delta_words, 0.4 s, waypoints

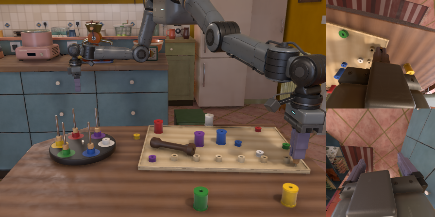R -485 409 1628, 0 100 0, -28 0 96, 94. L 332 339 664, 0 100 0, 4 0 -100, 5. Base. Camera 1247, 0 31 95, 100 1 0

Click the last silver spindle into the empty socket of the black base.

R right 0 L left 46 up 42 away 11 tipaway 0 close 5 B500500500
